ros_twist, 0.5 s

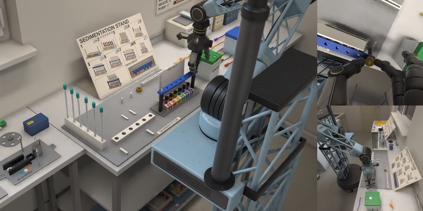R 484 -439 933, 0 1 -100, 31 -95 -1, 21, tips 0 -25 175, 30 96 176, 0 20 177, -30 108 170. Camera -419 969 1952, 49 -63 -60, -76 -65 6

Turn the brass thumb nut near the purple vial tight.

twist: {linear: {x: 0.000, y: 0.000, z: 0.000}, angular: {x: -0.01, y: 0.01, z: -0.41}}
gripper: {position: 0.007}
thumb: {thumb_x: 0.000, thumb_y: 0.000, thumb_z: 0.000}
index: {index_x: 0.000, index_y: 0.000, index_z: 0.000}
middle: {middle_x: 0.000, middle_y: 0.000, middle_z: 0.000}
ring: {ring_x: 0.000, ring_y: 0.000, ring_z: 0.000}
